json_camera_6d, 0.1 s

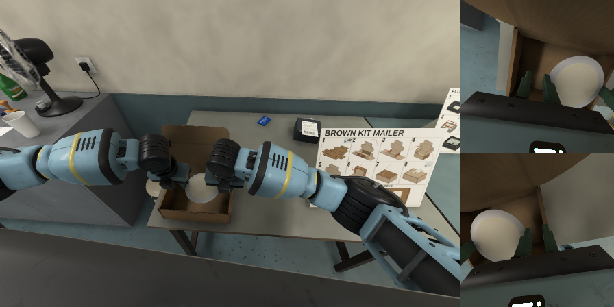R -15 117 580, 0 51 86, 100 8 -4, 22. L -175 108 589, 4 52 85, 100 4 -7, 23. Base. Head 8 47. Camera 1420, 0 -68 -73
{"right": {"position": [-0.015, 0.117, 0.580], "rotation": [0.088, -0.856, 0.510, 0.996, 0.078, -0.042], "gripper": 0.022}, "left": {"position": [-0.175, 0.108, 0.589], "rotation": [0.071, -0.852, 0.519, 0.997, 0.042, -0.068], "gripper": 0.023}, "base": [0.000, 0.000, 0.000], "head": [0.133, 0.817]}

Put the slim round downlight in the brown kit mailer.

{"right": {"position": [-0.036, 0.136, 0.613], "rotation": [0.084, -0.855, 0.511, 0.996, 0.083, -0.024], "gripper": 0.024}, "left": {"position": [-0.190, 0.127, 0.623], "rotation": [0.074, -0.851, 0.520, 0.996, 0.039, -0.077], "gripper": 0.024}, "base": [0.000, 0.000, 0.000], "head": [0.134, 0.817]}
